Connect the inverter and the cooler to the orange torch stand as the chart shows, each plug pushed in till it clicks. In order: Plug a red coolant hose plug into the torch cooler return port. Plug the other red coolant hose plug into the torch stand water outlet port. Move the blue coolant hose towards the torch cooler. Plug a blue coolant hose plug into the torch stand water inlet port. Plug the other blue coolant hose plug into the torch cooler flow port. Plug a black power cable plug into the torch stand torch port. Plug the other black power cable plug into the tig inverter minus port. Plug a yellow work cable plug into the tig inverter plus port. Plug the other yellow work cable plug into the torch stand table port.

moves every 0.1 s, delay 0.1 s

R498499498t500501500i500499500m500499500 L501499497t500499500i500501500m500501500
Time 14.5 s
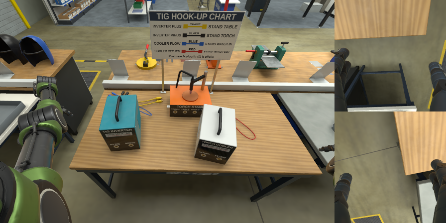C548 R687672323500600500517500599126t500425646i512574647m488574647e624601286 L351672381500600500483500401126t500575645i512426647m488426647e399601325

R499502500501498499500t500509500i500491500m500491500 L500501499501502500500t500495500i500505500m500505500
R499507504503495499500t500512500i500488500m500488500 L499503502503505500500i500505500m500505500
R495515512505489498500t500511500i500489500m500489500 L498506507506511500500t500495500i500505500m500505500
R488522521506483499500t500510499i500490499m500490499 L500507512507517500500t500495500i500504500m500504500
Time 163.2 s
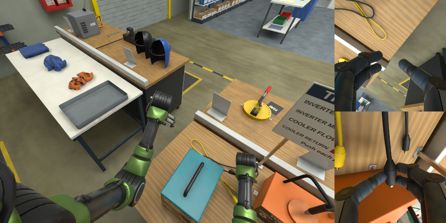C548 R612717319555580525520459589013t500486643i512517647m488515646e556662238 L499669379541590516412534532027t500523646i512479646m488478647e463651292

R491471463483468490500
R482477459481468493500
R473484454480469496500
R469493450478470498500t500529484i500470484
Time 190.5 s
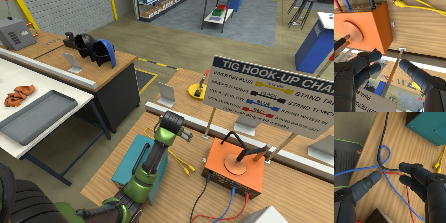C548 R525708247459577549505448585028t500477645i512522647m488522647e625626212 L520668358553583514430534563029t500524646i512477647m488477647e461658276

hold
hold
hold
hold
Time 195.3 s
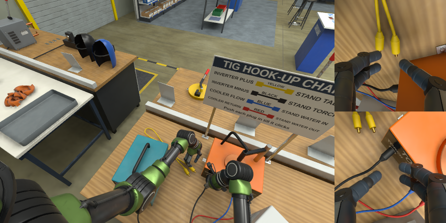C548 R558707318510594533586475544028t500477645i512522647m488522647e553662223 L537726348502595468582517555029t500524646i512477647m488477647e472651287

hold
hold
hold
L499499499500500500500
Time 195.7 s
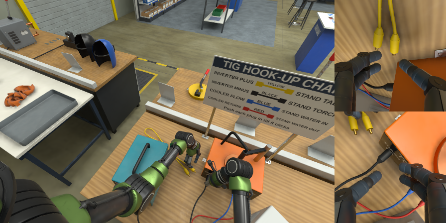C548 R559707320511594533586475544028t500477645i512522647m488522647e553662225 L537727348506594467578517561029t500524646i512477647m488477647e471651287

hold
L499501499
L500506499501500501500
L501513498502500503500
L502523497503499505500
R500499499 L503530497503499507500
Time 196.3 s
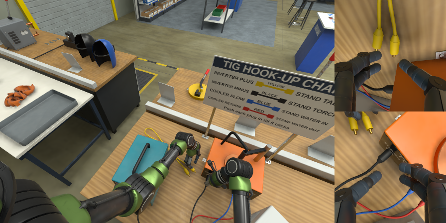C548 R559707319511594533586475544028t500477645i512522647m488522647e553662224 L537729348504595468577517561029t500524646i512477647m488477647e473650288

L502531497
L501527498502500503500
L500519499
L500512499
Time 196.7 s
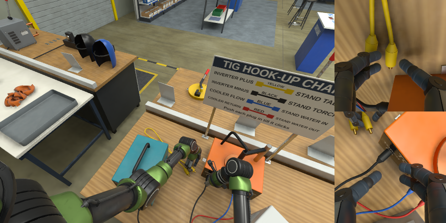C548 R559707319511594533586475544028t500477645i512522647m488522647e553662225 L538739348499595470576521562029t500524646i512477647m488477647e476648291

hold
hold
hold
Lt500496500i500505499m500505500
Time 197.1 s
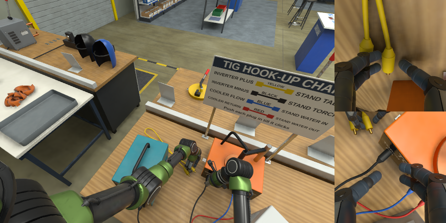C548 R559707320511594533586475544028t500477645i512522647m488522647e553662225 L538742348499596471576520562028t500522645i512477647m488477647e478646292

Li500506499
Lt500495500m500505500
L498501498t500496500i500505500m500506500
Lt500501500i500499500m500506500
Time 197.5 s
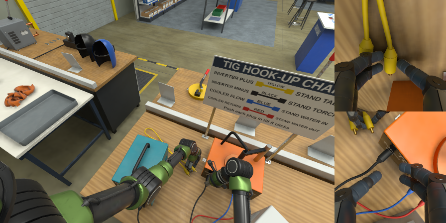C548 R559707320511594533586475544028t500477645i512522647m488522647e553662225 L538742348499596471576520562020t500519645i512481646m488482647e477646292

Lm500506500
Lt500493498i500506498m500505498
Lt500479491i500517494m500515493
Lt500468483i500526489m500524488
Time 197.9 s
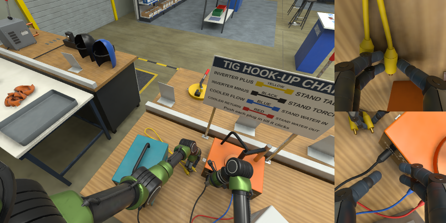C548 R559707320511594533586475544028t500477645i512522647m488522647e553662225 L538742348499596471576520562017t500518645i512482646m488485647e478646292

Lt500467480i500527487m500527486
Lt500468481
Lt500469482i500527487
hold
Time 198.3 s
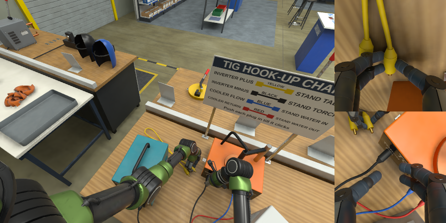C548 R559707320511594533586475544028t500477645i512522647m488522647e553662225 L538742348499596470576520562014t500515643i512483646m488485647e478646292

hold
L499496499
L499490498
L499480498
R498499499 L497471497501501500500
R496499500499501501500 L492462494502503499500
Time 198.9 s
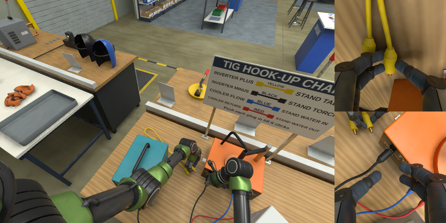C548 R559707319511594533586475544028t500477645i512522647m488522647e553662224 L538738347499596470576520562014t500515643i512483646m488485647e475649289

R494500501499502503500 L485457488503505497500
R492500502498503504500 L476453481504508496500
R489500503497503505500 L469451475505510495500
R486500504497503505500 L464450468506510496500
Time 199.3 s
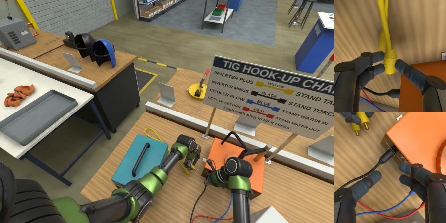C548 R557707320508595531588479542028t500477645i512522647m488522647e553662226 L533724343500597475580515558014t500515643i512483646m488485647e465656277

R483500505496503506500 L460451463506511497500
R480500505496502506500 L458455457505511499500
R477500507494502505500 L457461453504512500500
R471503512492501504500 L457471448503513501500t500470483i500528486m500527485
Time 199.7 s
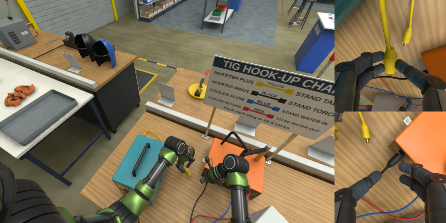C548 R551707322503597526591487540028t500477645i512522647m488522647e554662230 L520707331502598482587507548014t500515643i512483646m488485647e452661260

R466507517490500502500 L459481445502514501500
R462514524487498500500 L467494445501516500500
R461522529484497497500 L476505448499517499500
R464530533482496493500 L486515455497517498500
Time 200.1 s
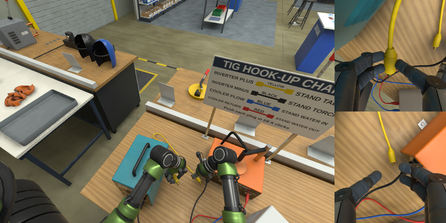C548 R541710327501599516591493541028t500477645i512522647m488522647e555662240 L508701316499599485593506535014t500515644i512483646m488485646e443662248

R469534533482495491500 L493521464496516497500
R477533529484495491500 L497523473496513496500
R484529523487496492500 L499522480496510495500
R491521515490497494500 L499516486497507496500
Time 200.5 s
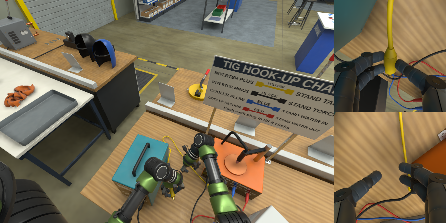C548 R530722339511599492588494548028t500477645i512522647m488522647e550655269 L504709301499598482599503514014t500515644i512483646m488485646e437661238

R495513509494498496500 L500511490498504497500
R498506504497499498500 L500505494
hold
R500500499
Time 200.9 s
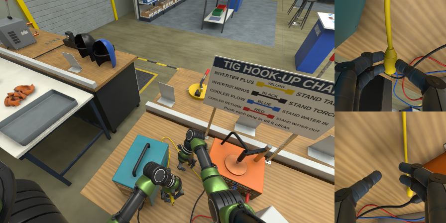C548 R528727342516597485586493550028t500477645i512522647m488522647e548651276 L504712298502598479600500509014t500515644i512483646m488485646e436661237

hold
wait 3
R501499499 L501500499
hold
hold
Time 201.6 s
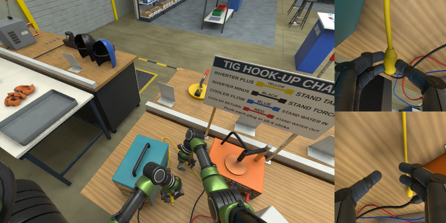C548 R528727342516597485586493550028t500477645i512522647m488522647e548651277 L504713298502598479600500510014t500515644i512483646m488485646e436661237

Lt500470484
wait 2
R503501500501499501500
R506504501503497503500
R512510502505494506500
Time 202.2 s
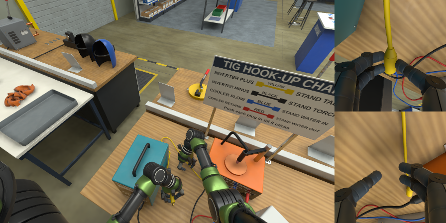C548 R529727343516598486586494551028t500477645i512522647m488522647e548651276 L504713298502598479600500510014t500516644i512483646m488486646e436661237

R516515504507492508500
R520519505508490510500
R521521506508490510500
R518521504506491508500
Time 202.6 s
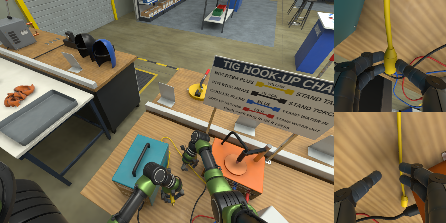C548 R534733345507600494581498559028t500477645i512522647m488522647e552651276 L504713298502598479600500510014t500516644i512483646m488486646e436661237

R514520503505493506500
R509518501
R505516500
R502512500
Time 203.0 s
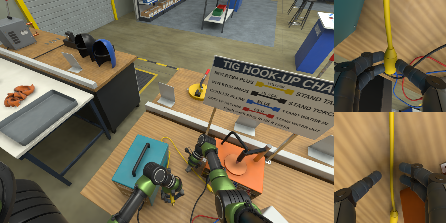C548 R538739346500600500577500564028t500477645i512522647m488522647e553651277 L504713298502598479600500510014t500516644i512483646m488486646e436661237

R501508499
hold
hold
hold
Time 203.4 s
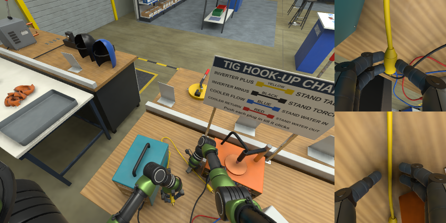C548 R539743346500600500576500565028t500477645i512522647m488522647e554649279 L504713298502598479600500510014t500516644i512483646m488486646e436661237

R500500499t500505500i500495500m500495500
hold
Rt500505500i500495500m500495500
Rt500505500i500495500m500495500 Lt500471485i500529485
Rt500505500i500495500m500495500
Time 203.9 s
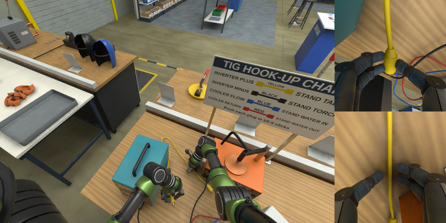C548 R539743346500600500576500564020t500481645i512518647m488518647e554649280 L504713298502598479600500510014t500516644i512483646m488486646e436661237

Rt500505500i500495500m500495500
Rt500505500i500495500m500495500
Rt500505500i500495500m500495500
Rt500505500i500495500m500495500
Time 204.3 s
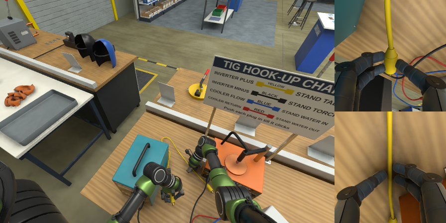C548 R539743346500600500576500564008t500487645i512512647m488512647e554649280 L504713298502598479600500510014t500516644i512484646m488486646e436661237

Rt500505500i500495500m500495500
Rt500505500i500494500m500494500
Rt500506499i500493499m500494499
Rt500502499i500492499m500493499
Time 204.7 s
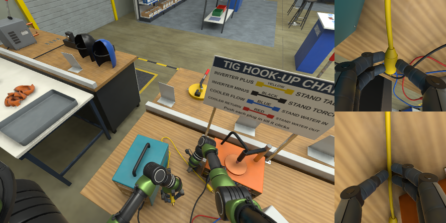C548 R539743346500600500576500564003t500489647i512509648m488508648e554649280 L504713298502598479600500510014t500516644i512484646m488486646e436661238

Ri500491499m500492499
Rt500516492i500487494m500488494
Rt500530483i500478487m500479487
Rt500540473i500471481m500471481
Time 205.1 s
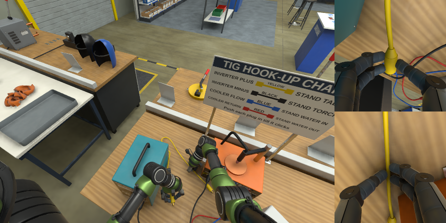C548 R539742346500600500576500564002t500487647i512506648m488505648e554649280 L504713298502598479600500510014t500516644i512484646m488486646e436661238

Rt500539474
R499499500t500538475i500473483
R498497501
R494492505501499500500
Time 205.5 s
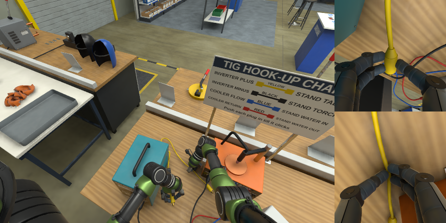C548 R539743346500600500576500564000t500489646i512504647m488506647e554649280 L504713298502598479600500510014t500516644i512484646m488486646e436661238

R488487509502498499500
R482483514503497497500
R476481517504496495500
R473479518505496494500
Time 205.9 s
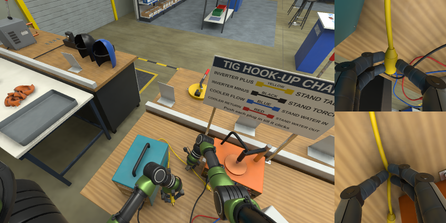C548 R536739349502600502575498566000t500489646i512504647m488506647e552649280 L504713298502598479600500510014t500516644i512484646m488486646e436661237

R472477517506495494500
R475479514505496495500
R481483510504497497500
R488489506502498498500
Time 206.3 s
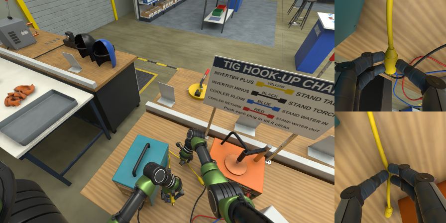C548 R527732355508599508571488569000t500489646i512504647m488506647e547648282 L504713298502598479600500509014t500516644i512484646m488486646e436661237

hold
hold
hold
hold
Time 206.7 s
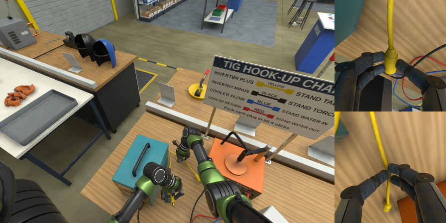C548 R524730357510599510570486570000t500489646i512504647m488506647e545647283 L504713298502598479600500509014t500516644i512484646m488486646e436661237

R500493498501501499500 L499499497500501501500
R500486498502503498500 L499499495500503501500
R500476496504505496500 L498498492500505502500
R500469495505507495500 L496498489500508503500
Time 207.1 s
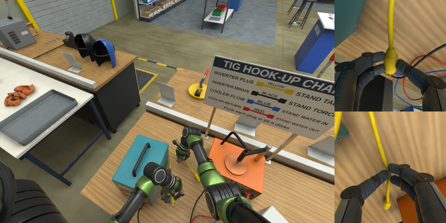C548 R524726357512599512571483568000t500489646i512504647m488506647e546649279 L504712297500598479600501507014t500516644i512484646m488486646e436661237

R500464493505509494500 L495497485500510504500
R500463491505511493500 L494497482500513504500
R501467490504512493500 L493497481500514504500m500525487
R501472488504512494500 L492497481501516505500
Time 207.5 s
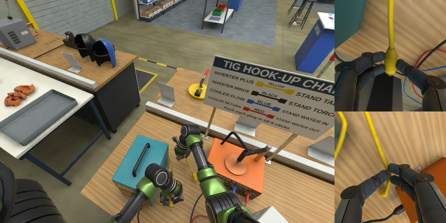C548 R524715355520597515576475559000t500490646i512504647m488506647e545652273 L502712293494598480600505495014t500516644i512484646m488486646e435660237

R501477486504512495500 L490497479501518506500
R500480483503513495500 L488497478502520506500
R500483478503514495500 L485496476504523506500
R499484473503515495500 L483496473505526507500
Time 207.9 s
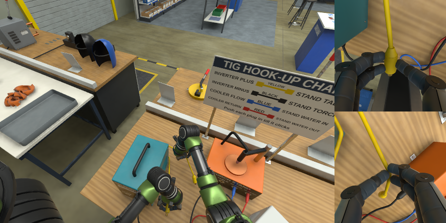C548 R525707350529595516583467546000t500490646i512504647m488506647e546655267 L499711287484597485596512474014t500516644i512484646m488486646e433660236

R498487468503516496500 L480496472506528507500t500476485i500519491m500519491
R498488466502516496500 L479496474507530506500t500483489i500512495
R498491469501515497500 L479497478507530505500t500511508i500491507m500492506
R499495479501511498500 L485498486505522503500t500509508i500494506m500494506
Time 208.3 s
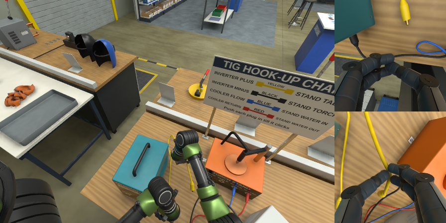C548 R524703341536592513588462529000t500490646i512504647m488506647e546658259 L491710279473596499581522445000t500500638i512498641m488499641e427659235

Li500496505m500496505
L498500499t500500503i500501502m500501502
R501499499499500500500 Lt500497500i500502500m500502500
Lt500485492i500512494m500512494
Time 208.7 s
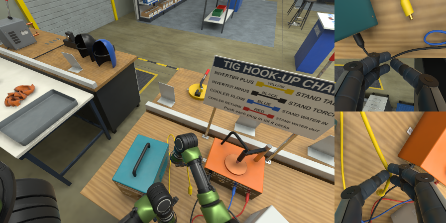C548 R524702337538592510589461522000t500490646i512504647m488506647e547659255 L488710277472596506571525434000t500507646i512493647m488494647e422657234

Lt500473483i500522488m500522488
Lt500470478i500525485m500526484
Lt500478485i500519490m500520489
Lt500487492i500512494m500512494
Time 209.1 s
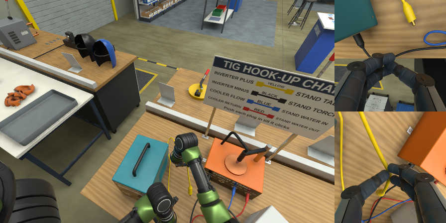C548 R524702337538592510589461523000t500490646i512504647m488506647e547659255 L488710277472596506571525435000t500497640i512501643m488501643e422657234

Lt500494497i500505498m500506498
Lt500500499i500501500m500501500
Lt500505502i500496502m500496502
Lt500506502i500495502m500496502
